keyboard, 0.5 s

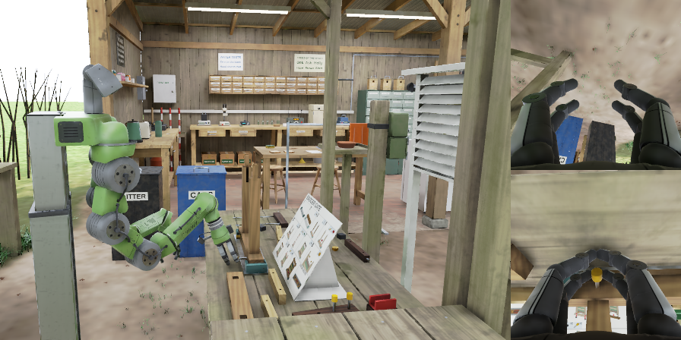R -88 637 1527, 38 92 5, -13 0 99, 0, tips 19 -5 146, 18 8 146, -18 16 147, -18 -14 147. L -441 816 1986, -1 94 35, -94 11 -33, 52, tips 19 34 146, 18 -34 146, -18 -34 146, -18 34 146. Base. Camera 1364, 0 18 98, 100 -1 0

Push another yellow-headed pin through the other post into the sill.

R> d29 w4
